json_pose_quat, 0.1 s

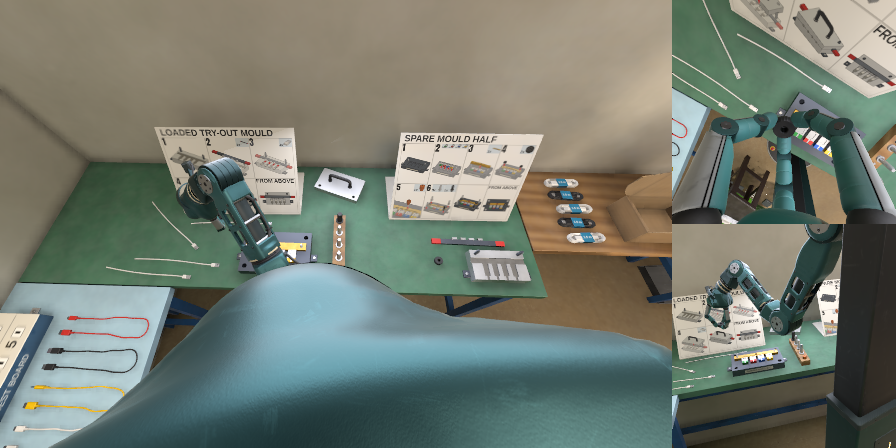R 507 216 204, 19 10 -98, -23 -96 -14, 19, tips 0 -18 151, 16 9 151, -16 9 151. Base. Camera 92 -15 821, 45 -11 -89, -24 -97 0
{"arm": {"position": [0.507, 0.216, 0.204], "rotation": [0.060, -0.986, 0.124, -0.090], "gripper": 0.019, "thumb": [0.000, -0.018, 0.151], "index": [0.016, 0.009, 0.151], "middle": [-0.016, 0.009, 0.151]}, "base": [0.000, 0.000, 0.000]}

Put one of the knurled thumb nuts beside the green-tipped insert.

{"arm": {"position": [0.492, 0.196, 0.185], "rotation": [0.041, -0.995, 0.049, -0.078], "gripper": 0.005, "thumb": [0.000, 0.004, 0.138], "index": [-0.012, -0.005, 0.132], "middle": [0.012, -0.006, 0.132]}}
